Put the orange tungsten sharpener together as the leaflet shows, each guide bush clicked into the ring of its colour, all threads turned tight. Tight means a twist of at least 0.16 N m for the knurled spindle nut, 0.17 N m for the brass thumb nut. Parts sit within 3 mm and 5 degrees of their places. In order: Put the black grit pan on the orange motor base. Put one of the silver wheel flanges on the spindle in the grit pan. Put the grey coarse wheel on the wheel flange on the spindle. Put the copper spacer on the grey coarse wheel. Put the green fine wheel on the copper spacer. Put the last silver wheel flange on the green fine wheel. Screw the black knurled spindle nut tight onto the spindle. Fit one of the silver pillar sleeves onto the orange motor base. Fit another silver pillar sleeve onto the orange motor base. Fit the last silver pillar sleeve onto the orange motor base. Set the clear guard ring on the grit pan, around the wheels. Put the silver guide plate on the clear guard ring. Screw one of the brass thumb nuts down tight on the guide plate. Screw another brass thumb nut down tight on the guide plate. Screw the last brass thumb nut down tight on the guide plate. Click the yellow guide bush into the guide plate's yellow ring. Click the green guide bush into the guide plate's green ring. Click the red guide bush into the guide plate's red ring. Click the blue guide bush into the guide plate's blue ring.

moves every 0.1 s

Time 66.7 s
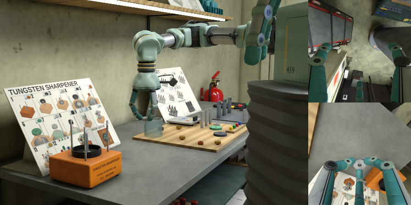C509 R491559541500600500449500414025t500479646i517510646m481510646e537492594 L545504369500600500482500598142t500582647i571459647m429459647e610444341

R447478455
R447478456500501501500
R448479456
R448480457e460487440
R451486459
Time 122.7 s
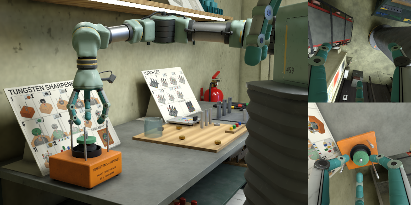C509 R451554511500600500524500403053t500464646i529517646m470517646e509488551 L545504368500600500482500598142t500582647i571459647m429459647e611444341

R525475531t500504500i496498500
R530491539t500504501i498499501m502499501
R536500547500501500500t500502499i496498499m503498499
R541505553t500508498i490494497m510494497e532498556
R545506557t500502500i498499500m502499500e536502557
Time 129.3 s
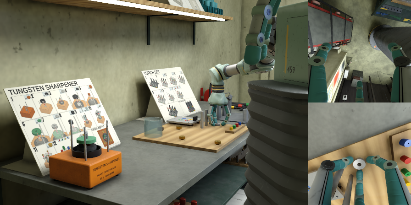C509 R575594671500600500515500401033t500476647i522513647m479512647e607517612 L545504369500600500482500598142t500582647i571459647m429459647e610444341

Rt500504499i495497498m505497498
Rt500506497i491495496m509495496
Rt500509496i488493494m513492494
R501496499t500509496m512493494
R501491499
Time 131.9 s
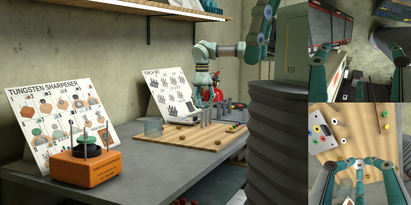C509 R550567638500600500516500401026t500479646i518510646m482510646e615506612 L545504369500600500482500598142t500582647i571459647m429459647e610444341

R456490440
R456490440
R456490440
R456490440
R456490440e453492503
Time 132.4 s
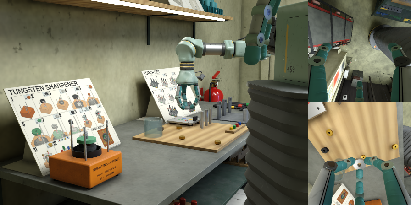C509 R531564614500600500516500401026t500479646i518510646m482510646e601505614 L545504369500600500482500598142t500582647i571459647m429459647e610444341

R456490440500499501500e447490500
R456490440e444487498
R457489440
R457490441
R457490440i489495495m510492495
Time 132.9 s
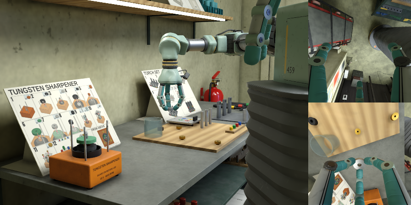C509 R513560590500600501517501401026t500479646i518510646m482510646e579499613 L545504369500600500482500598142t500582647i571459647m429459647e610444341

R456490440
R456490440
R456490440e434474471
R456490440499499500500
R456490440
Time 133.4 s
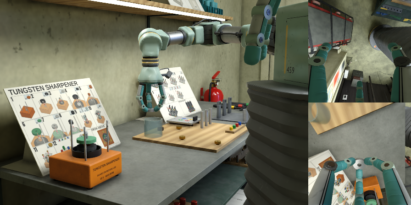C509 R494557566500600500517500401026t500479646i517511646m481510646e553489604 L545504369500600500482500598142t500582647i571459647m429459647e610444341

R456490440
R457490440i490494495m512493494
R457490440
R457490441
R457490441
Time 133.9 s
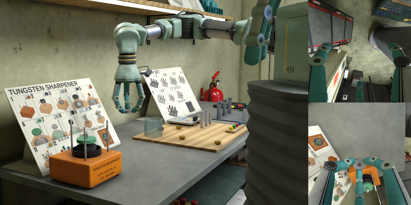C509 R476553542501600500518500402025t500479646i518511646m481510646e530484586 L545504369500600500482500598142t500582647i571459647m429459647e610444341

R457490441
R459491443500499501500
R462492448
R469494457
R475498466
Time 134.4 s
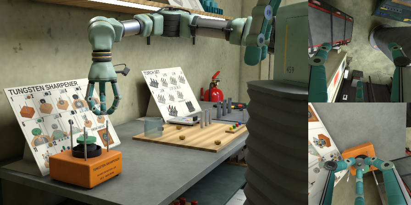C509 R459551519501600500519500402025t500479646i518511646m481510646e514482563 L545504368500600500482500598142t500582647i571459647m429459647e611444341

R477505469i491494496m512494494
R477513469
R481521474
R487525482
R494519492
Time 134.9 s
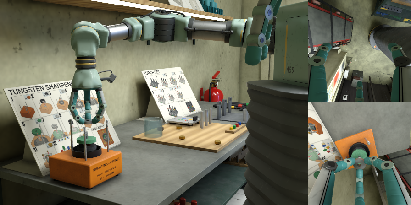C509 R450556508501600500519500402025t500479646i518510646m482510646e508487548 L545504368500600500482500598142t500582647i571459647m429459647e611444341

hold
hold
hold
hold
hold
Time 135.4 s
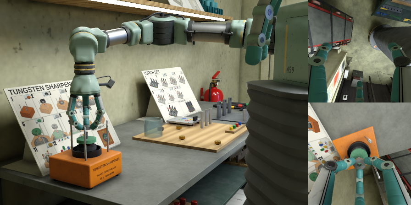C509 R449559507500600500519500402025t500479646i518510646m482510646e507489547 L545504369500600500482500598142t500582647i571459647m429459647e611444341

hold
R501499500
Ri490494495m510492495
hold
hold
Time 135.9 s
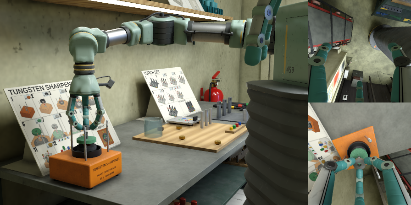C509 R449559507500600500519500402025t500479646i518510646m482510646e507489547 L545504368500600500482500598142t500582647i571459647m429459647e611444341

hold
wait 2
R502499502
R502499503
hold
hold
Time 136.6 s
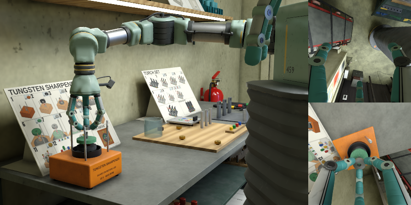C509 R449559507500600500519500402025t500479646i518510646m481510646e507489547 L545504368500600500482500598142t500582647i571459647m429459647e611444341

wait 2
R501500502
R501501502
R501503502
R501504502
R501504502
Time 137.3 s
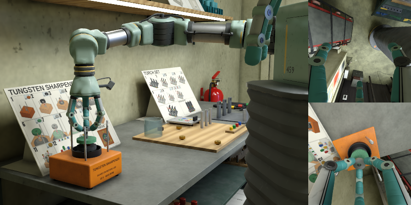C509 R449561508500600500519500402025t500479646i518510646m481510646e507489547 L545504368500600500482500598142t500582647i571459647m429459647e611444341

R501504501
R502504501
R502504500
Rt500509496i491495496m511494495
hold
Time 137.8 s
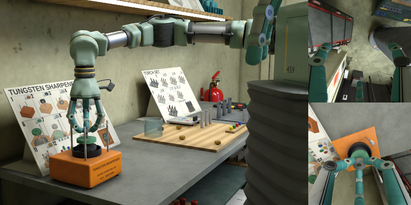C509 R449562508500600500519500402025t500479646i518510645m481509646e507490547 L545504368500600500482500598142t500582647i571459647m429459647e611444341

hold
R502498501
R502493501
R502492501
R501492501
hold
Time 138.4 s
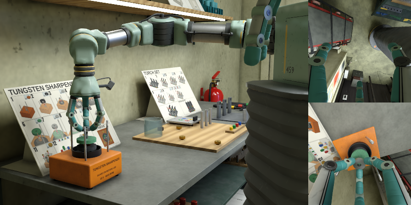C509 R449560508500600500519500402026t500479646i518510646m482510646e507489547 L545504368500600500482500598142t500582647i571459647m429459647e611444341

hold
hold
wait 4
R502499500
R502501500
R502503500
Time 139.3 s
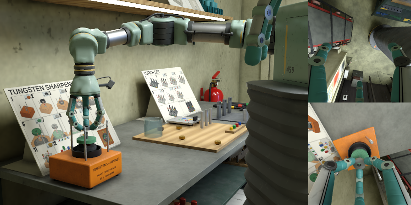C509 R449560507500600500519500402026t500479646i518510646m482510646e507489547 L545504368500600500482500598142t500582647i571459647m429459647e611444341

R502505500
R501506500
R501506500
R501504501
hold
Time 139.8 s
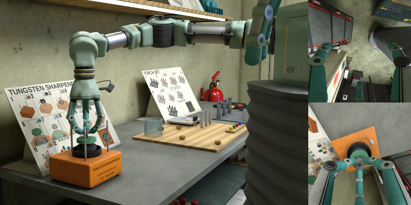C509 R449563507500600500519500402026t500479646i518510646m482510646e507491547 L545504368500600500482500598142t500582647i571459647m429459647e611444341

hold
hold
R502504501
R502509501
R502511501
R501509501
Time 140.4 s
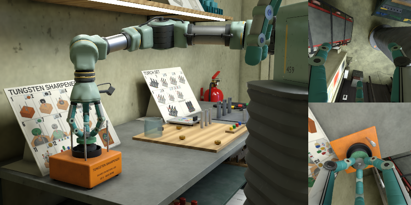C509 R449564507500600500519500402026t500479646i518510646m482510646e507492547 L545504368500600500482500598142t500582647i571459647m429459647e611444341

hold
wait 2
Rt500507497i493496497m508494496
Rt500502499i498499499m503498499
Rt500499500i501500500m499500500
Rt500498500i502501500m498501500
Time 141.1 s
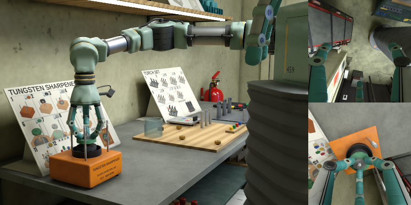C509 R449566507500600500519500402028t500478646i519510646m481510646e507493547 L545504368500600500482500598142t500582647i571459647m429459647e611444341

Rt500497500i503502500m497502500
Rt500496500i504502500m496502500
Rt500494500i505503500m495503500
Rt500494501i505503501m495504501
R502498501t500495501i504503501m495504501
R502487501t500498500i504503501m496503501
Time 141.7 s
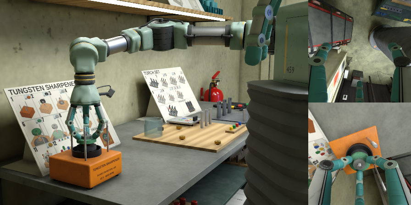C509 R449566507500600500519500402039t500471646i524513646m477513646e507493547 L545504368500600500482500598142t500582647i571459647m429459647e611444341

R502474502t500501500m496503501
R504461508500497500500i501501501m499500501
R508457516500493500500i499499500m501499500
R512464525500489500500i498499500m502498500
R514475531500486500500
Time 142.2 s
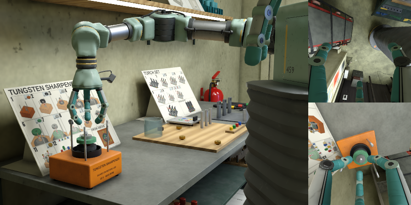C509 R450555510500600500523500403043t500472646i526515647m474515647e509485551 L545504368500600500482500598142t500582647i571459647m429459647e611444341

R515488535500483500500
R516497539500481500500
R519503546500480500500e516498536
R522507553500480499500e523498542
R525508558500478499500
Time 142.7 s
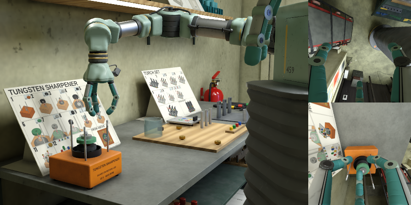C509 R457552527500600500548500412041t500472646i525514647m475514647e516482567 L545504368500600500482500598142t500582647i571459647m429459647e611444341

R526509560500477500500
R526508560500476500500
R526508560500475500500
R526509559500475500500
R526509559500475500500
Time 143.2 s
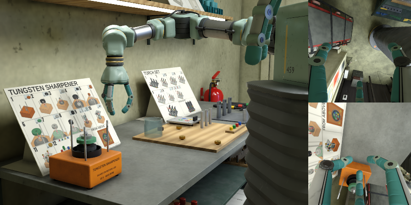C509 R467556551500600500575500434041t500472646i525514647m475514647e529483585 L545504369500600500482500598142t500582647i571459647m429459647e611444341

R525509559500476500500
R525508559500476500500
R525508559501475500500
R526508558501475500500
R526509558501475500500
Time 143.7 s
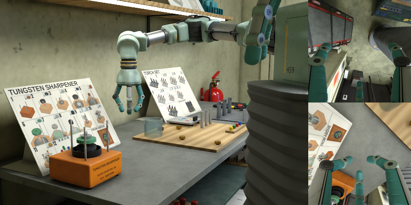C509 R477560576500600500593500463041t500472646i525514647m475514647e543487598 L545504369500600500482500598142t500582647i571459647m429459647e610444341

R526509558500475500500
R525509559500475500500
R525508559500475500500
R525508559500475500500
R526508558501475500500
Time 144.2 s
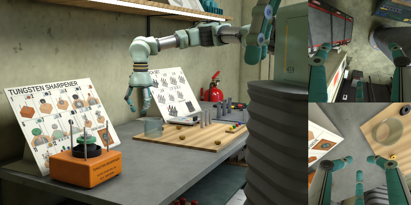C509 R487564599500600499600500497041t500472646i525514647m475514647e556491606 L545504369500600500482500598142t500582647i571459647m429459647e610444341

R526508558501475500500
R526508558501475500500
R525508558500475500500
R525509558500475500500
R525509558500475500500
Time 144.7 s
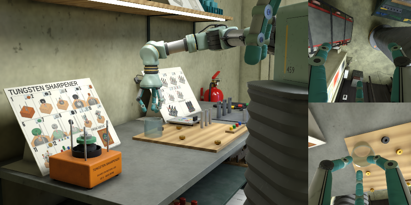C509 R497568623500600499595500531041t500472646i525514647m475514647e565495610 L545504369500600500482500598142t500582647i571459647m429459647e610444341

R525509558501475500500
R524510555501476500500
R522512549501477500500
R516517535501484500500
R511520522
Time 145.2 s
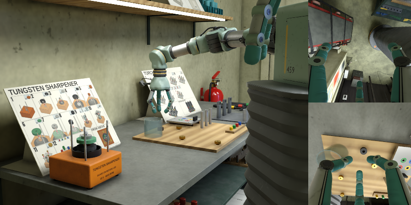C509 R506574645500600499580500560041t500472646i525514647m475514647e564497609 L545504369500600500482500598142t500582647i571459647m429459647e610444341

R505516510
R503509504501499501500
hold
hold
R502497499500500500500
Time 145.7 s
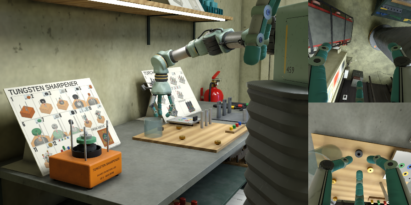C509 R507578648500600500578500562041t500472646i525514647m475514647e562498609 L545504369500600500482500598142t500582647i571459647m429459647e610444341

hold
hold
hold
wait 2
R501498497
R501498496
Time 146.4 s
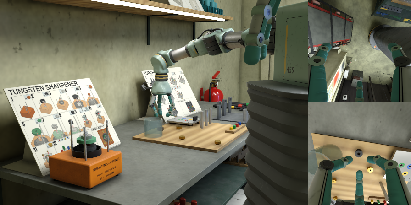C509 R507578648500600500578500562041t500472646i525514647m475514647e562498609 L545504369500600500482500598142t500582647i571459647m429459647e610444341

hold
hold
hold
R500509500
R499520500
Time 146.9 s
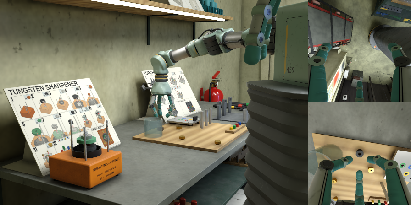C509 R507579647500600500578500562041t500472646i525514647m475514647e562498609 L545504369500600500482500598142t500582647i571459647m429459647e610444341

R498533499
R498537499
R499533499
R500523499
R501512499
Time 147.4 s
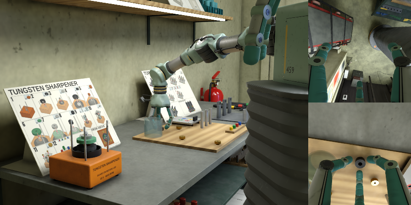C509 R506593647500600500578500562041t500472646i525514647m475514647e555504605 L545504369500600500482500598142t500582647i571459647m429459647e610444341

hold
hold
hold
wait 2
Rt500508500i493496500m508496500
Rt500512500i489494500m511494500
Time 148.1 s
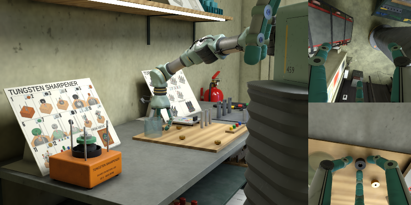C509 R506594647500600500578500562041t500472646i525514647m475514647e554505605 L545504369500600500482500598142t500582647i571459647m429459647e610444341

Rt500507500i494497500m506497500
Rt500504498i493496497m507496497
Rt500507496i489494494m511494494
Rt500512494i484491491m516491491
R502495499
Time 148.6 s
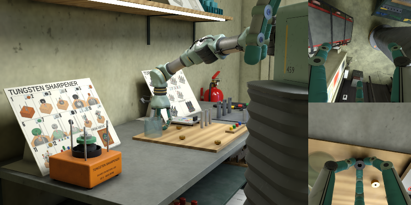C509 R506594647500600500578500562022t500481645i517510646m484509646e554505605 L545504369500600500482500598142t500582647i571459647m429459647e610444341

R502490499
R502486499
R501483499
R501486499
R501490499
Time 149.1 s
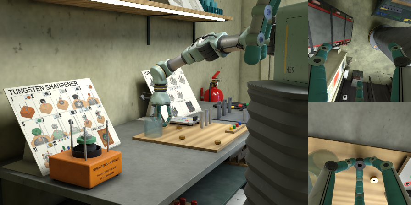C509 R506589647500600500578500562021t500482645i517510646m484509646e556503606 L545504369500600500482500598142t500582647i571459647m429459647e610444341

hold
hold
hold
R500486497500499500500
R499472493500498500500
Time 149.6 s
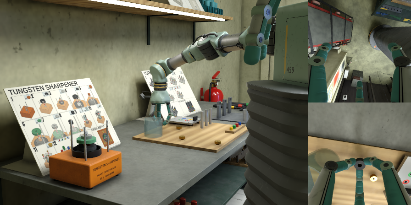C509 R506587647500600500578500563021t500482645i517510646m484509646e557502606 L545504369500600500482500598142t500582647i571459647m429459647e610444341

R495456484500492500500
R491446474500486500500
R488441465500481500500
R486440461500478500500
R484443457500478500500
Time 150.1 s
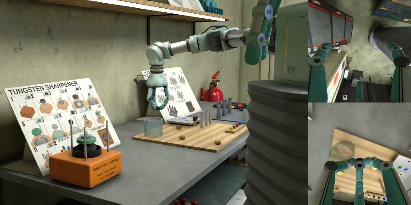C509 R501566636500600500563500578021t500482645i517510646m484509646e566496610 L545504369500600500482500598142t500582647i571459647m429459647e610444341

R482448453500477500500
R480460446500477500500
R477472439500476500500i486491493m514492493
R476485435500477499500
R475492432500477499500
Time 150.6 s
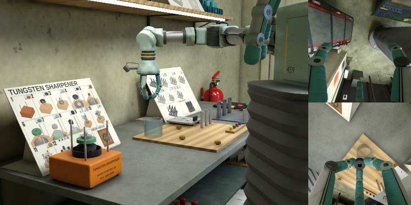C509 R492553613500600501535499594021t500482645i517509646m484509646e564492609 L545504369500600500482500598142t500582647i571459647m429459647e610444341

R475497432499478500500
R474498431499478500500
R475498432499478500500
R474498432500478500500
R475498432500478500500
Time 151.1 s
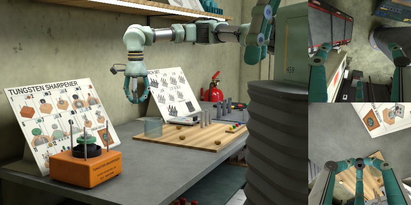C509 R481553586500600501504499600021t500482645i517509646m484509646e551488603 L545504369500600500482500598142t500582647i571459647m429459647e610444341

R474498432499478501500
R474498432499478500500
R474498432499478500500
R475499432500478500500
R475499432500478501500
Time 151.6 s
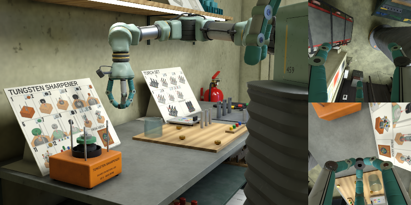C509 R470553558501600500473500596021t500482645i517509646m484509646e534486591 L545504369500600500482500598142t500582647i571459647m429459647e610444341

R475499432500478501500
R474498433499478501500
R474498433499478500500
R474498433499478500500
R474499432500478500500
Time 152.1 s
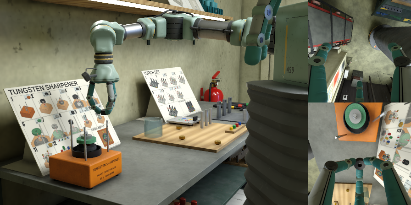C509 R459553531501600500445500583021t500482645i517509646m484509646e519484572 L545504369500600500482500598142t500582647i571459647m429459647e611444341

R475499434500478501500
R478502439500479501500
R481505448500482501500
R487512464500488500500
R492517478500493500500
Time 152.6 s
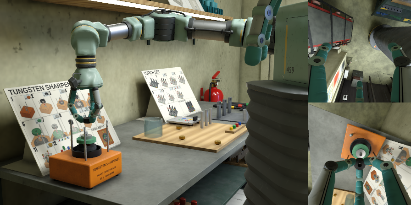C509 R450554509500600500426500568021t500482645i517509646m484509646e508486549 L545504368500600500482500598142t500582647i571459647m429459647e611444341

R497515492
R500508498i485491492m513491493
R501502501499500501500
hold
hold
